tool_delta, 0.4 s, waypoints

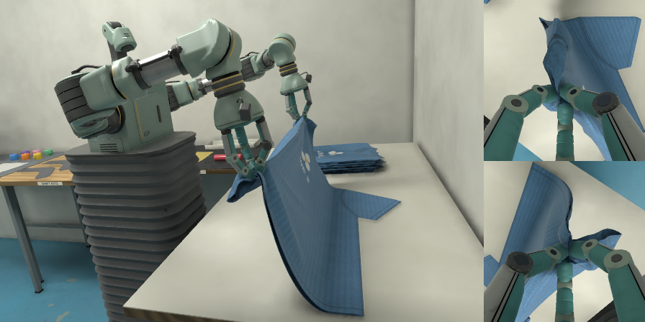R 4 195 635, 20 98 -6, -93 21 31, 5, tips 0 -4 146, 10 8 147, -12 8 145. L 183 196 1173, 20 98 -7, 93 -21 -31, 6, tips 0 3 147, 4 -14 148, -14 -7 141. Base. Camera 471, -3 27 96, 99 12 0

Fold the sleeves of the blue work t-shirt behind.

R501488503510501500517t500524484i470480476m525485481 L501514502493500501514t500475482i470528472m515507491
